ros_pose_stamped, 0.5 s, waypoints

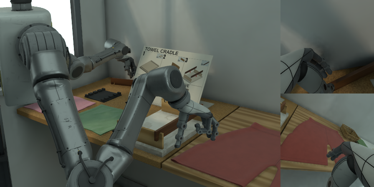R 472 -382 175, 0 0 -100, 100 0 0, 104, tips 9 -10 133, 26 112 135, 7 113 135, -11 44 72. L 703 675 71, 19 -16 -97, -69 -72 -2, 22, tips 15 -31 134, 26 -70 135, 7 -70 135, -11 -44 71. Base. Camera -70 -1226 672, 37 87 -33, 92 -40 -2
right_pose: {position: {x: 0.4717, y: -0.3820, z: 0.1753}, orientation: {x: -0.707, y: -0.707, z: 0.001, w: 0.001}}
right_gripper: {position: 0.1037}
right_thumb: {thumb_x: 0.0087, thumb_y: -0.0101, thumb_z: 0.1330}
right_index: {index_x: 0.0259, index_y: 0.1122, index_z: 0.1349}
right_middle: {middle_x: 0.0065, middle_y: 0.1127, middle_z: 0.1353}
right_ring: {ring_x: -0.0109, ring_y: 0.0437, ring_z: 0.0716}
left_pose: {position: {x: 0.7029, y: 0.6755, z: 0.0714}, orientation: {x: 0.920, y: -0.371, z: 0.120, w: 0.038}}
left_gripper: {position: 0.0223}
left_thumb: {thumb_x: 0.0154, thumb_y: -0.0312, thumb_z: 0.1341}
left_index: {index_x: 0.0256, index_y: -0.0697, index_z: 0.1352}
left_middle: {middle_x: 0.0069, middle_y: -0.0697, middle_z: 0.1352}
left_ring: {ring_x: -0.0111, ring_y: -0.0436, ring_z: 0.0708}
base: {forward: 0.0000, left: 0.0000, turn_left: 0.000}

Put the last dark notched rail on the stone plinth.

right_pose: {position: {x: 0.4716, y: -0.3824, z: 0.1756}, orientation: {x: -0.707, y: -0.707, z: 0.000, w: 0.001}}
right_thumb: {thumb_x: 0.0088, thumb_y: -0.0099, thumb_z: 0.1331}
right_ring: {ring_x: -0.0109, ring_y: 0.0437, ring_z: 0.0715}
left_pose: {position: {x: 0.7151, y: 0.6636, z: 0.0734}, orientation: {x: 0.918, y: -0.375, z: 0.118, w: 0.043}}
left_gripper: {position: 0.0225}
left_thumb: {thumb_x: 0.0157, thumb_y: -0.0312, thumb_z: 0.1341}
left_index: {index_x: 0.0256, index_y: -0.0698, index_z: 0.1351}
left_middle: {middle_x: 0.0068, middle_y: -0.0691, middle_z: 0.1352}
left_ring: {ring_x: -0.0111, ring_y: -0.0435, ring_z: 0.0702}
base: {forward: 0.0004, left: 0.0004, turn_left: 0.000}
